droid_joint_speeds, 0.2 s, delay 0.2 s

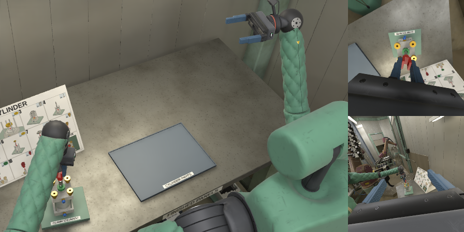R joints 42 18 1 111 -79 86 -24, 731 -159 681, 7 99 -7, 100 -8 -6, 110. L joints 19 60 -20 112 63 -101 6, 645 487 239, -1 0 -100, 41 91 0, 22. Torso joints 832. Base. Camera -383 644 1656, 60 -33 -73, -37 -92 12

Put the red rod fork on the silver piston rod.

[0.00, 0.00, 0.00, 0.00, 0.00, 0.00, 0.00, 0.00, -0.04, 0.02, 0.02, 0.02, -0.01, 0.05, 0.00, 1.00, 0.000, 0.000, 0.000, 0.00]
